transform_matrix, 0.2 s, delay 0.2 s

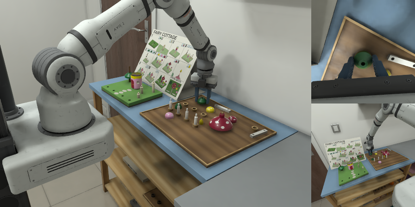R 694 53 828, 1 0 -100, 50 -87 0, 42. Base. Camera -125 -709 1342, 53 73 -44, 81 -58 1
matrix: 0.867 0.498 0.007 0.694 0.498 -0.867 0.002 0.053 0.007 0.002 -1.000 0.828; gripper: 0.042
base: 0.000 0.000 0.000

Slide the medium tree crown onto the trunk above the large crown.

matrix: 0.861 0.509 0.000 0.667 0.509 -0.861 0.003 0.080 0.002 -0.003 -1.000 0.887; gripper: 0.032
